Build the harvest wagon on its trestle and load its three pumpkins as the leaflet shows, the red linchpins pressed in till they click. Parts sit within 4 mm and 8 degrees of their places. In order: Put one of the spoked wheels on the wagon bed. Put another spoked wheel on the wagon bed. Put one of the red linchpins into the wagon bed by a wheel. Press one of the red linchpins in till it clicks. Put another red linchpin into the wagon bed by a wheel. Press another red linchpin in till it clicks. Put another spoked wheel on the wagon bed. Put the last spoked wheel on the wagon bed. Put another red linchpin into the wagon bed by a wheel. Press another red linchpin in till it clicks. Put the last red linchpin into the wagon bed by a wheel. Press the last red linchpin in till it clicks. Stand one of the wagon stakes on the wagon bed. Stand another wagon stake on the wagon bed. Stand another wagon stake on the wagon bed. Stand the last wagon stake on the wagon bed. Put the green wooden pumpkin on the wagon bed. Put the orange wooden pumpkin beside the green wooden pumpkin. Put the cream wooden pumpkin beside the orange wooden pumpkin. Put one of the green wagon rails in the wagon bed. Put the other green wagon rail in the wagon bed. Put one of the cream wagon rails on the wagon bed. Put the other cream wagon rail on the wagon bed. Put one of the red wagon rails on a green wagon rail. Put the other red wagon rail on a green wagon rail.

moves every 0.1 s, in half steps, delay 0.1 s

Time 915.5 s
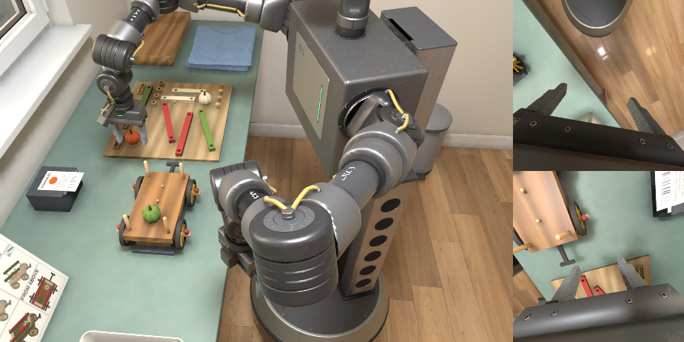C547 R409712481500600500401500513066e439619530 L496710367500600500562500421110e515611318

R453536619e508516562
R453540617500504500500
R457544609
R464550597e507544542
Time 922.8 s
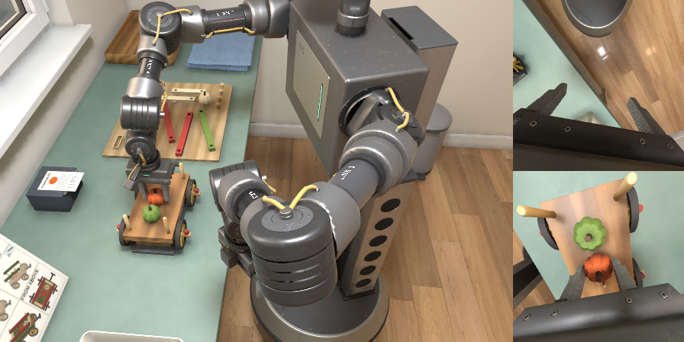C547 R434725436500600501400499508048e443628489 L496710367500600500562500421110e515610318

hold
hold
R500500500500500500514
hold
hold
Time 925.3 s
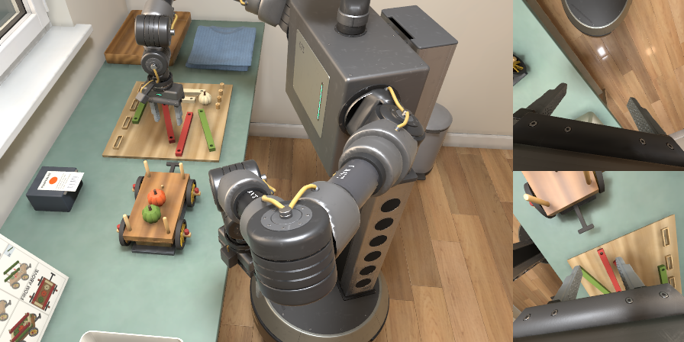C547 R435707496500600500403500525062e445614551 L496710367500600500562500421110e515610318

hold
B500500495
B500500480
R502500502 B500500462
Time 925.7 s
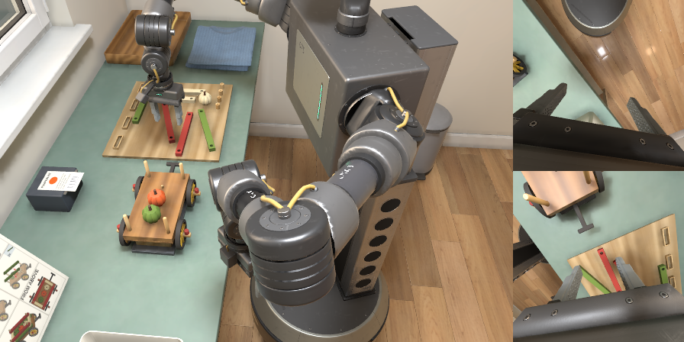C547 R436707497500600500403500526062e445614551 L495710368500600500561500421110e514610318

L498498504 B500500452
L498498506 B500500454
B500500467
B500500486
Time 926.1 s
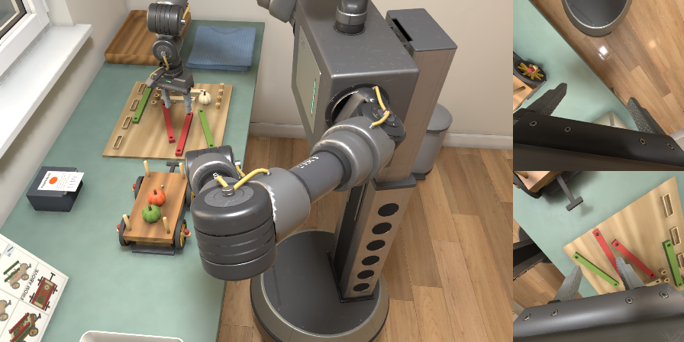C547 R441707515500600500407500538062e457614565 L484709378500600500550500414110e497610325

R500498492 L502502492
hold
hold
R500500504
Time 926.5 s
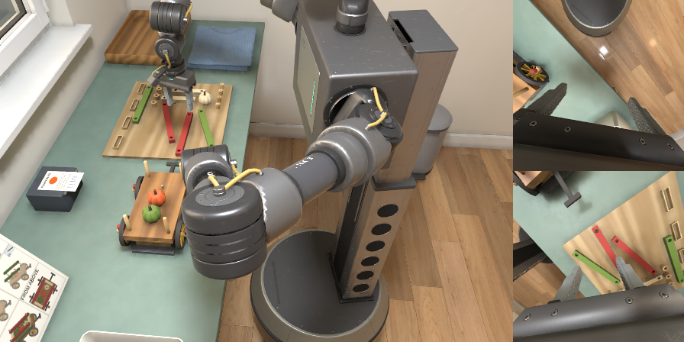C547 R442707515500600500408500539062e459614568 L483710378500600500550500413110e494610327

hold
hold
hold
R503504520500508500504
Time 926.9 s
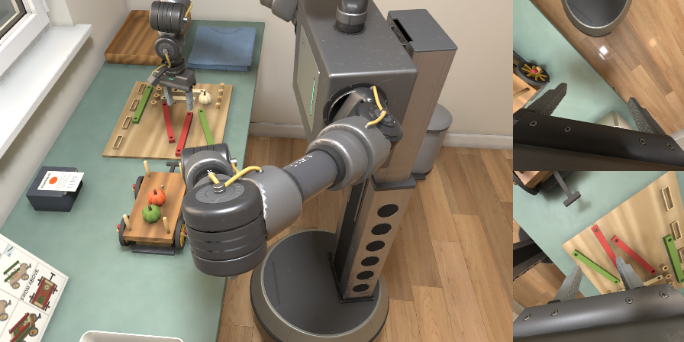C547 R442707515500600500408500539062e459614568 L483710379500600500550500413110e494610327

R509510546500516500500
R514520576500526500500
R518524596500534500500
R519528611500540500500
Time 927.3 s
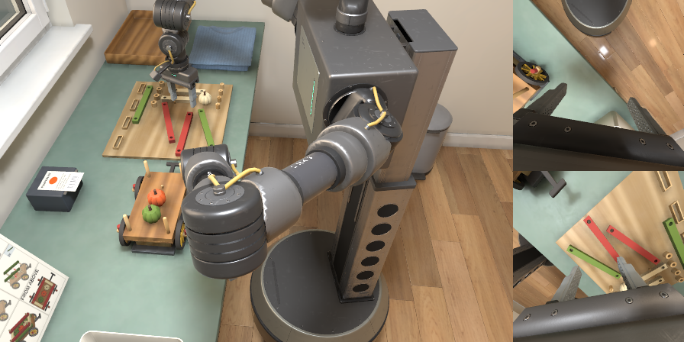C547 R444710526500600500414500551066e463616575 L483710378500600500550500413110e494610327

R521528613500542500500
R521532615500542500500e572524582
R519534615500542500500
R519536615500542500500
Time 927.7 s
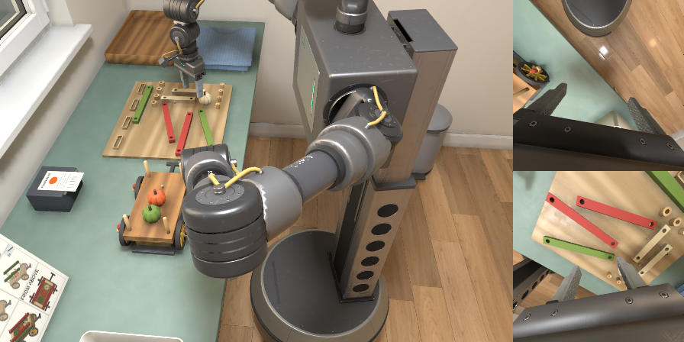C547 R448716549500600500433500574066e477622593 L483710378500600500550500413110e494610327

R521540611502540500500
R518544598502536502500
R514546580502530502500
R509544550500518500500
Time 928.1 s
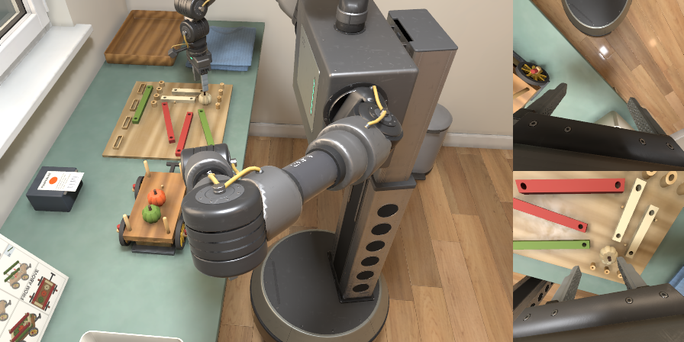C547 R452724571500600500455500589066e491628606 L483710379500600500550500413110e494610327

R503538522500508500500
R502524504
R500508500
hold
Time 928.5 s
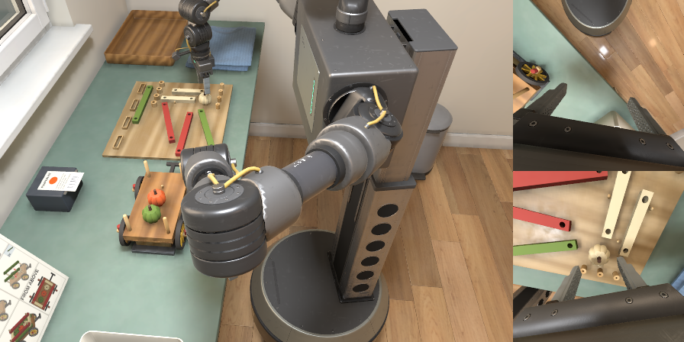C547 R453731575500600500461500592066e495632608 L483710378500600500550500413110e494610327

hold
hold
R498516500500498500500e498514498
R498536502500496500500e494524498
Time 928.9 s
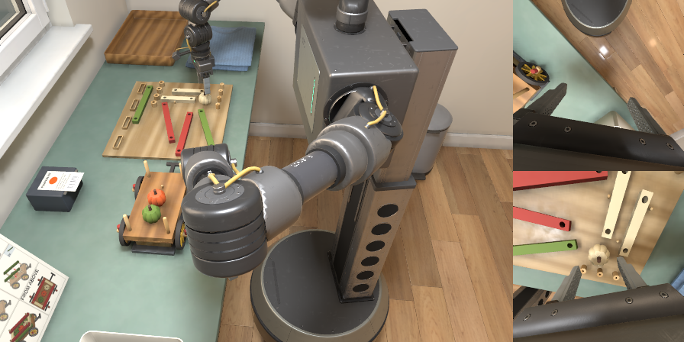C547 R453731575500600500460500592066e495632608 L483710378500600500550500413110e494610327

R500548502500496500500
R500546500
R502544500
R500538500e492526494
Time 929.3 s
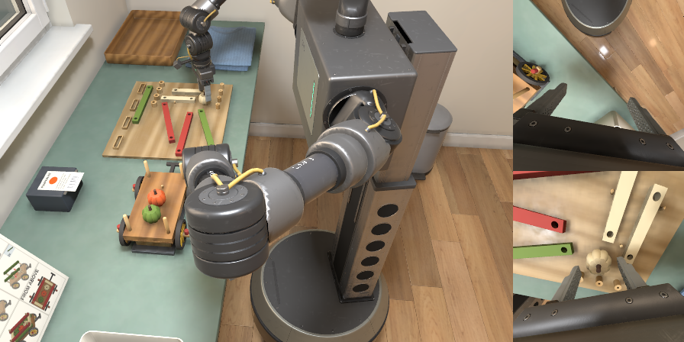C547 R453741576500600500458500591066e493636607 L483710378500600500550500413110e495611327

R500524500e498520498
Re504510502
hold
R500498500500500500460
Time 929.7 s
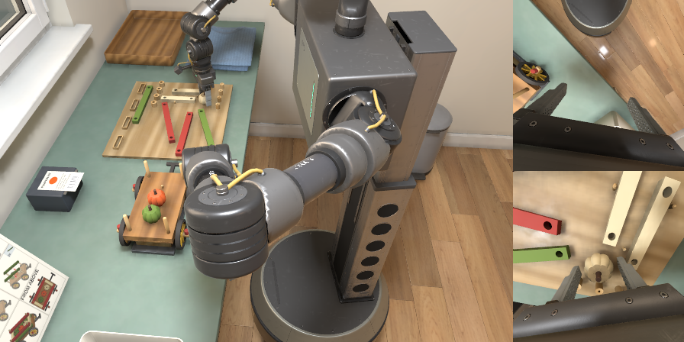C547 R453745576500600500458500591066e492640606 L483710378500600500550500413110e495611327

R500498500500500500460
R500500500500500500460
R500500500500500500460
R500500500500500500490
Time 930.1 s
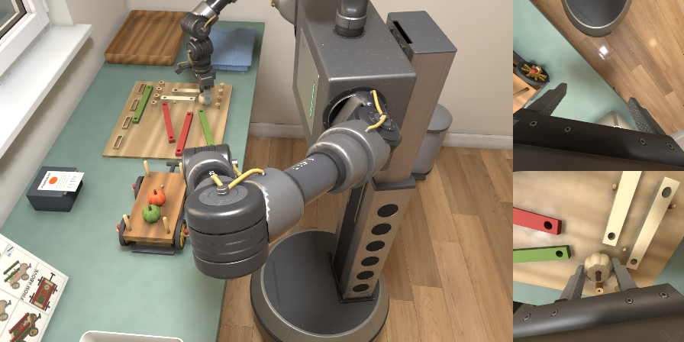C547 R453745576500600500458500591048e492640606 L483710378500600500550500413110e495611327

R500500500500500500490
R500500500500500500490
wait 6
R500478496500498500500
R498458486500496500500
R493444454500490500500
R490444422500482500500
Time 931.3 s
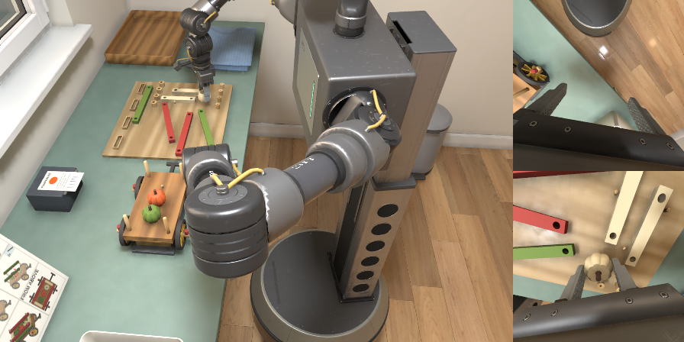C547 R452739574500600500457500590048e493638607 L483710379500600500550500413110e495611327

R487448396500474498500
R483452382500470498500e423472442
R483454376500470498500
R483456374500470500500
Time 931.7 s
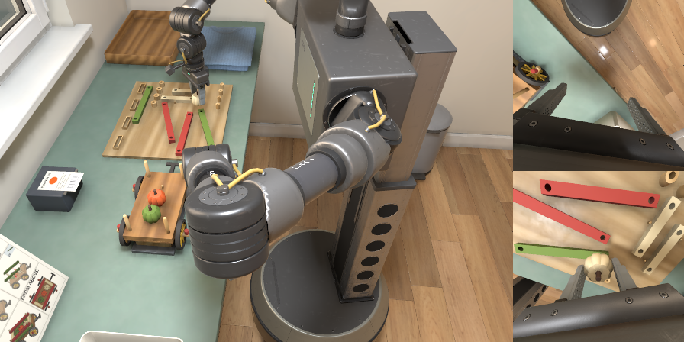C547 R449729552500600500441500581048e482634599 L483710378500600500550500413110e495611327

R485460374500470500500
R483462374500470500500
R483462372500468500500e429462396
R483464372500468500500e435446382
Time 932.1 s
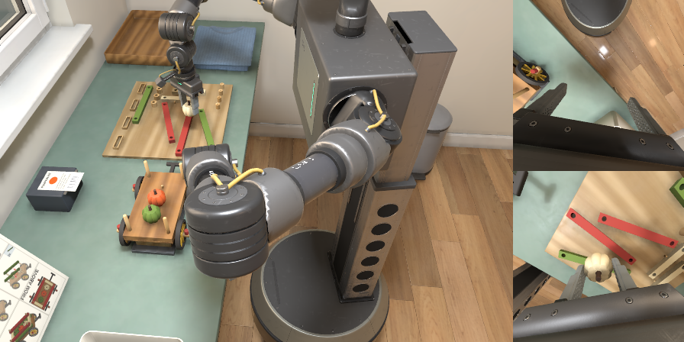C547 R446720526500600500425500566048e465629581 L483710378500600500550500413110e495611327

R483464372500468500500e445448381
R483466374500470500500
R481468371498470500500
R481470371498468500500
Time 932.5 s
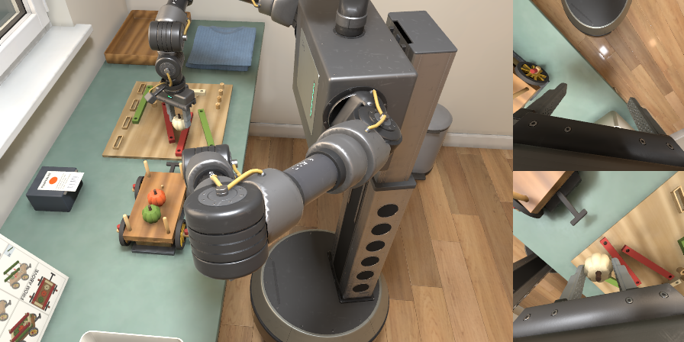C547 R442713500500600501412500548048e453620557 L483710378500600500550500413110e495611327

R483474372500468500500
R483480370500468500500
R483488368500470500500e495490372
R483500370498470500500e503498370
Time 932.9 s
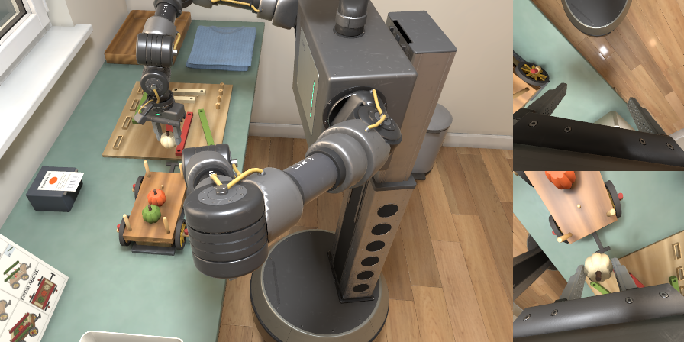C547 R438709473501600500404500527048e449617532 L483710378500600500550500413110e495611327

R485522384498472502500
R486544402498476502500
R492554440500484502500
R495550476
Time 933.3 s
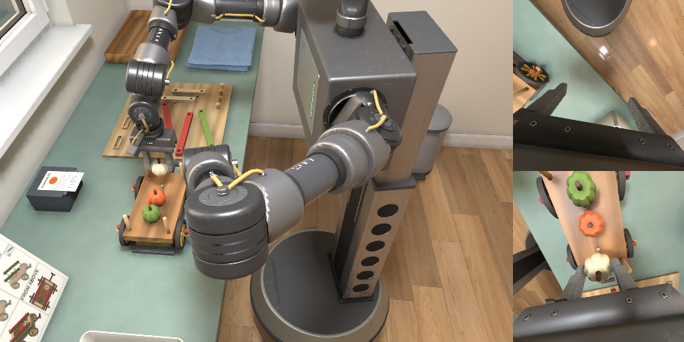C547 R435714451501600500400501509048e450620507 L483710378500600500550500413110e495611327

R498534498
hold
hold
hold
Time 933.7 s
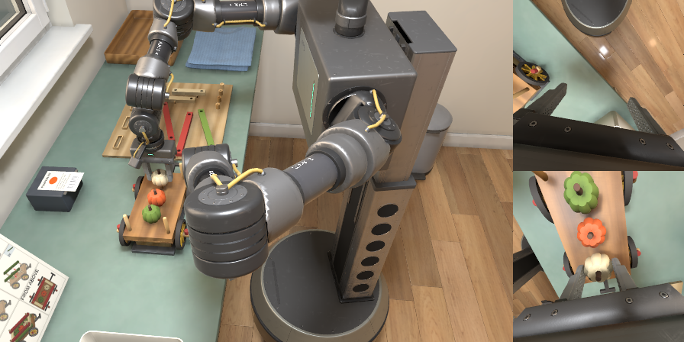C547 R435720449500600500400500507048e450625502 L483710379500600500550500413110e495611327

hold
R498508500498496500500
R498518502498494500500
R500522502
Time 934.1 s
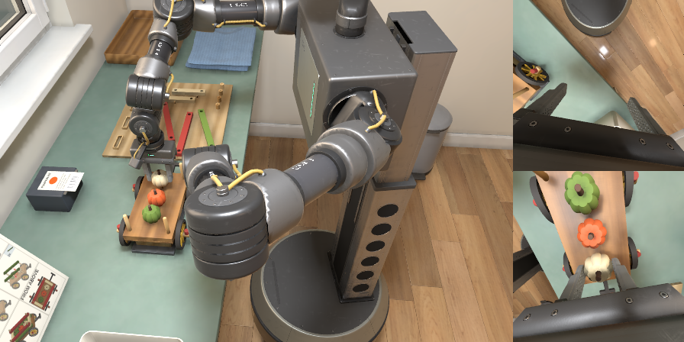C547 R434721449500600500400500505048e450625503 L483710378500600500550500413110e495611327

R500518500500498500500
R500512500
hold
hold
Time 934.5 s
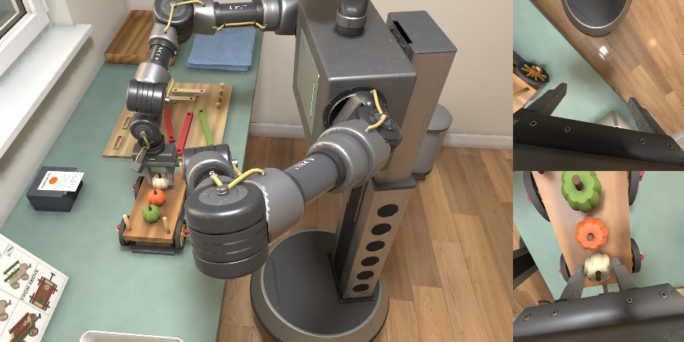C547 R435724449500600500400500504048e450627502 L483710378500600500550500413110e495611327

hold
R500504500
R500508500
R500508500
hold
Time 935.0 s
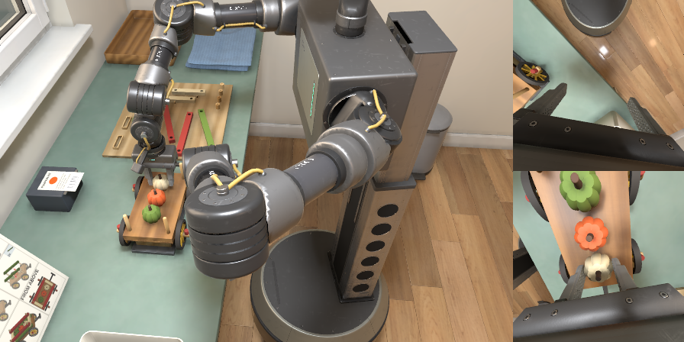C547 R434725449500600500400500504048e450628503 L483710378500600500550500413110e495611327

hold
hold
R500500498500500500514
hold
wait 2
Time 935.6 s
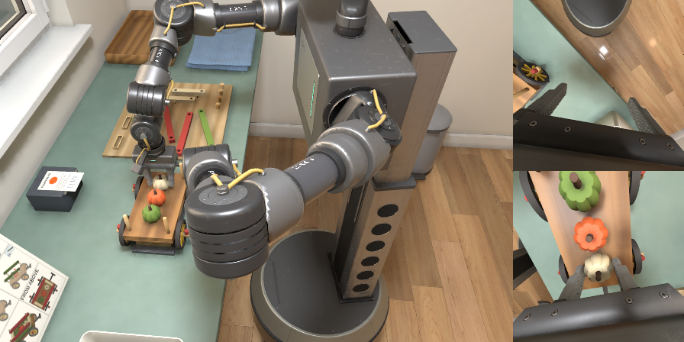C547 R434725449500600500400500504058e450629502 L483710378500600500550500413110e495611327

hold
hold
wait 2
R502500502
hold
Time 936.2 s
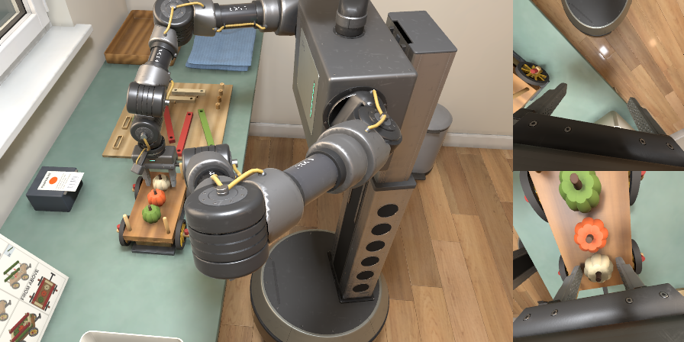C547 R434726449500600500400500504062e450629502 L483710378500600500550500413110e495611327

hold
hold
R500478500
R500454502
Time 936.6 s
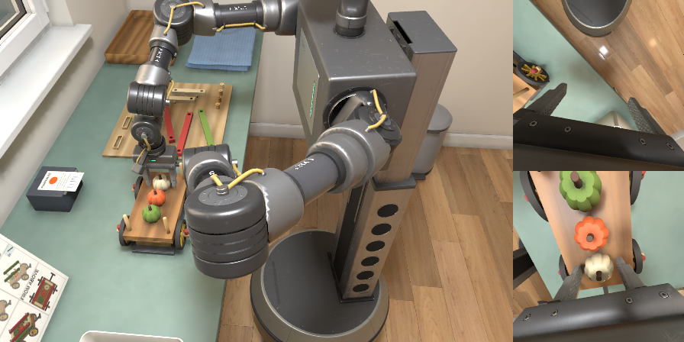C547 R435725449500600500400500504062e450629502 L483710378500600500550500413110e495611327

R500436504
R506432514500498500500
R513440542500494500500
R522456577500492498472
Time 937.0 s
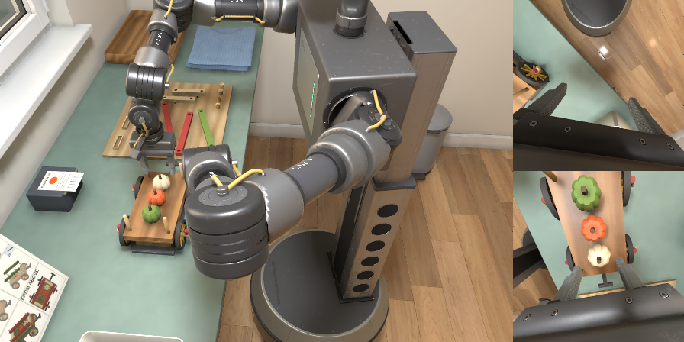C547 R435713451500600499400500503062e450621505 L483710378500600500550500413110e495611327

R527480603500490498500
R533502617500488498500
R535520621500486500500
R535528619500486500500e505506608
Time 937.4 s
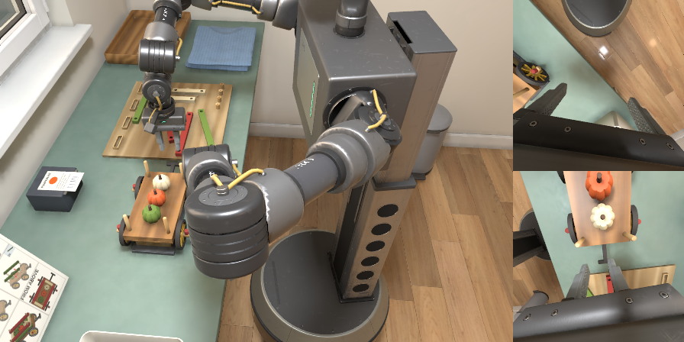C547 R441710472500600499400500495034e449615525 L483710378500600500550500413110e495611326

R537530617502486498500
R535528615502486498500
R535528617500486500500
R535530619500488500500
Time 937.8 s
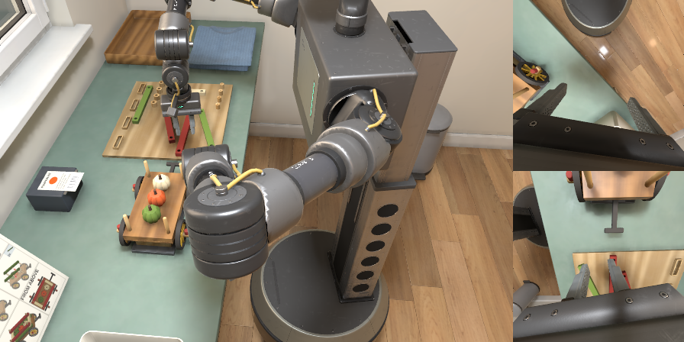C547 R449716496500600500401500485034e451617547 L483710378500600500550500413110e495611327

R535532619500488500500
R535538615502488498500e544524599
R531548603502488500500
R526554585500490500500
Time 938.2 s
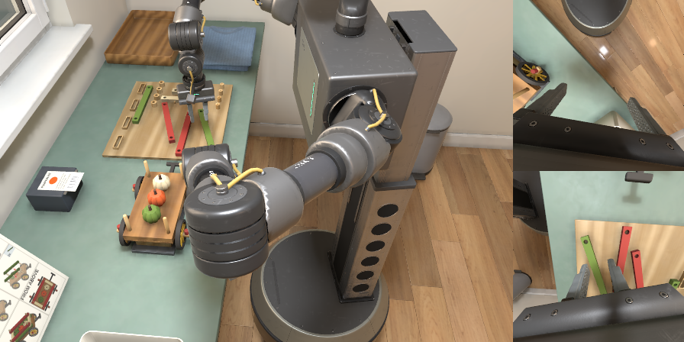C547 R456723520500600500403500477034e459622570 L483710379500600500550500413110e495611327

R517554554500494500500
R507548524
R502530506
hold
